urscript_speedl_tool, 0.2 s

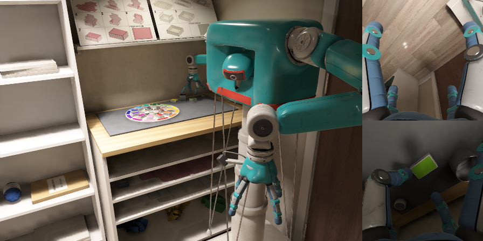R 65 483 1833, -1 100 0, -53 0 85, 43, tips 0 -28 123, 93 0 112, 0 28 123, -94 0 111. L 171 442 581, 0 100 0, -44 0 90, 126, tips 0 73 123, 73 0 123, 0 -73 123, -73 0 123. Base. Camera 550, -1 35 94, 100 4 0

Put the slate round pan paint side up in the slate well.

speedl(in_tool([-0.264, 0.067, 0.020, 0.02, -0.03, 0.17]), a=5) # right
rq_move(167) # right
set_thumb([0.000, 0.000, 0.000]) # right
set_index([0.000, 0.000, 0.000]) # right
set_middle([0.000, 0.000, 0.000]) # right
set_ring([0.000, 0.000, 0.000]) # right
speedl(in_tool([0.000, 0.000, 0.000, 0.00, 0.00, 0.00]), a=5) # left
rq_move(0) # left
set_thumb([0.000, 0.000, 0.000]) # left
set_index([0.000, 0.000, 0.000]) # left
set_middle([0.000, 0.000, 0.000]) # left
set_ring([0.000, 0.000, 0.000]) # left
set_base([0.000, 0.000, 0.00])
